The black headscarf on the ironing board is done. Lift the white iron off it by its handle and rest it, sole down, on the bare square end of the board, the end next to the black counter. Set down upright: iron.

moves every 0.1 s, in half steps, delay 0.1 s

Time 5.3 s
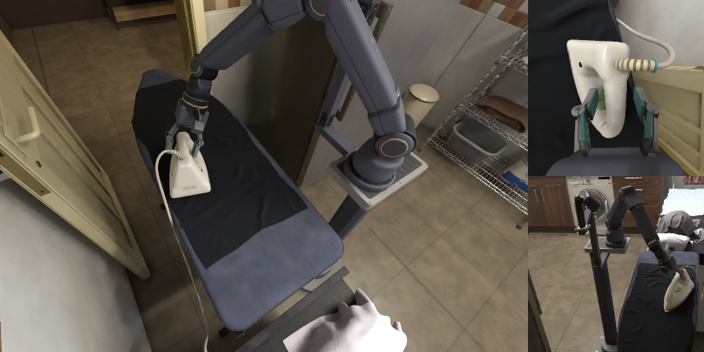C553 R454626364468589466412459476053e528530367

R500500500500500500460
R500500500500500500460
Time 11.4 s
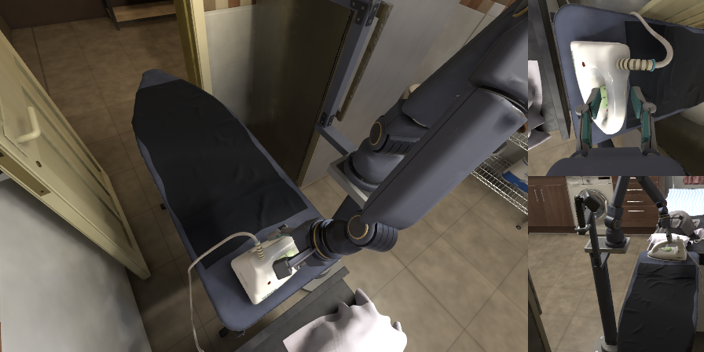C553 R521622295458588519449459576050e576514320

R523420468500500500540
R525418467500500500540
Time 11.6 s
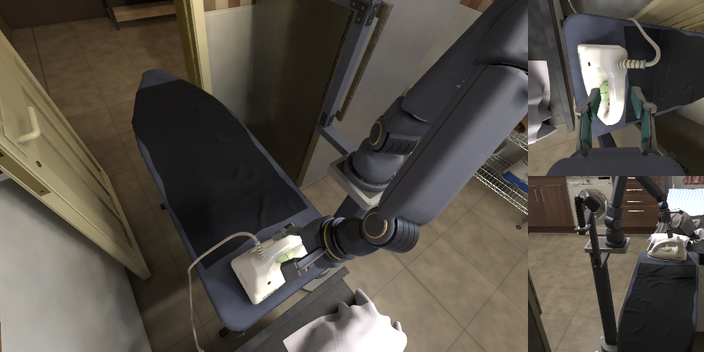C553 R524613291458589519449459576056e577511326

R521424469500500500540
R518442476
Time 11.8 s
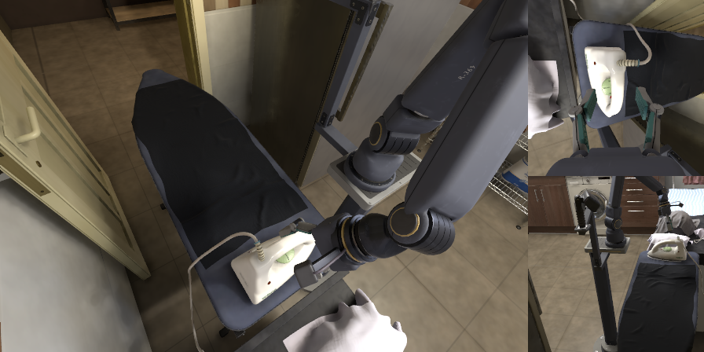C553 R526604288457589519449460576072e578510331

R512462484
R505482493
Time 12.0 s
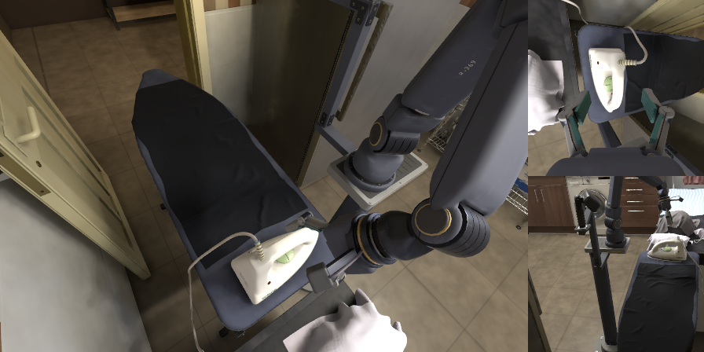C553 R527600286458589519449460576085e579510332

hold
hold
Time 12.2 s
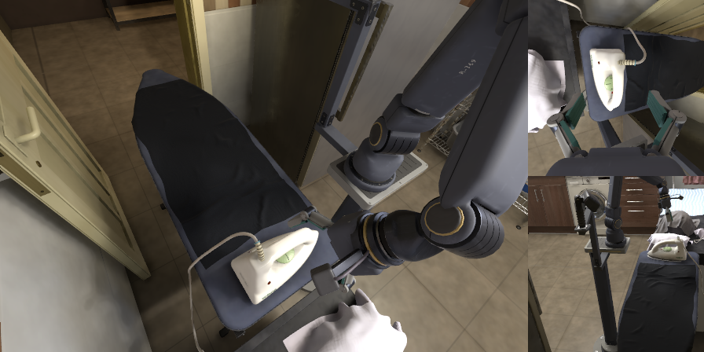C553 R528599286458589519449459576096e579510333

hold
R500500500
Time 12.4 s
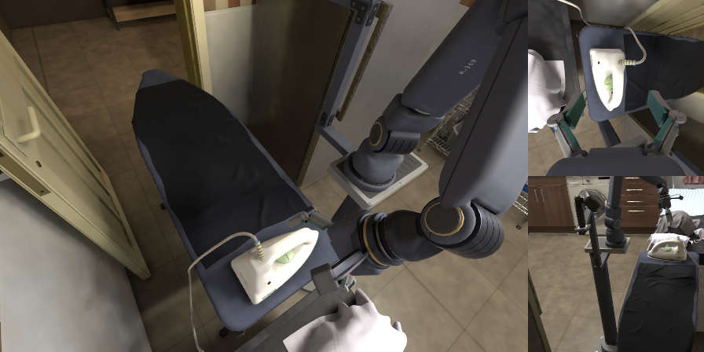C553 R528599286458589519449459576096e579510333

hold
hold
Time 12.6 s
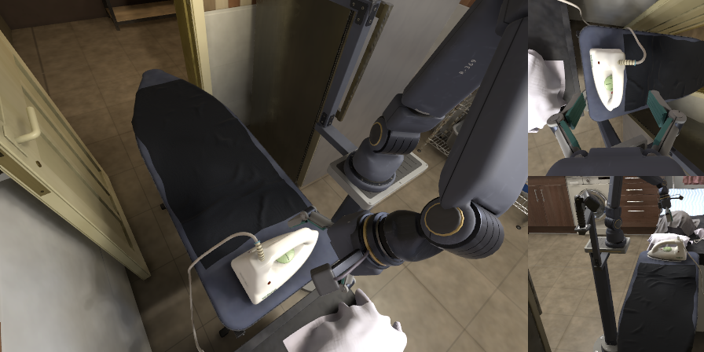C553 R528599286458589519449459576096e579510333

hold
hold
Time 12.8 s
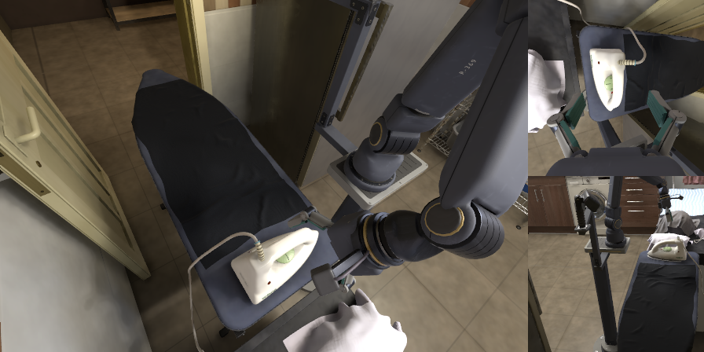C553 R528599286458589519449459576096e579510333

hold
hold
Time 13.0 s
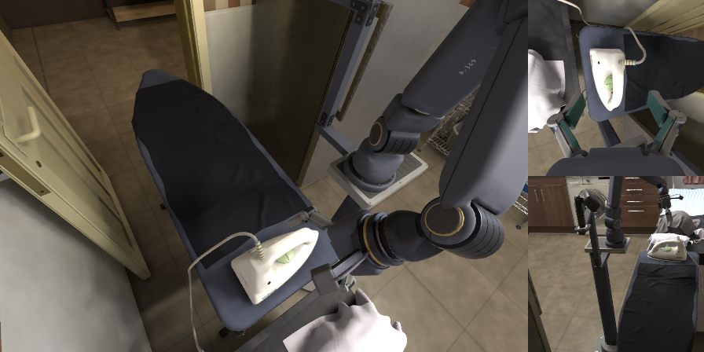C553 R528599286458589519449459576096e579510333

done
